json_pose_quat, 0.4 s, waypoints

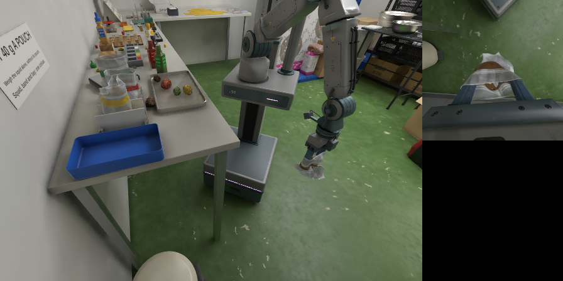R 402 347 698, 0 0 -100, -81 59 0, 66. Base. Camera 1029 191 1236, -69 -30 -66, -40 92 0
{"arm": {"position": [0.402, 0.347, 0.698], "rotation": [0.002, -0.452, 0.892, 0.001], "gripper": 0.066}, "base": [0.000, 0.000, 0.000]}

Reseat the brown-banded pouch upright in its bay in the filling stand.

{"arm": {"position": [0.402, 0.346, 0.731], "gripper": 0.067}}
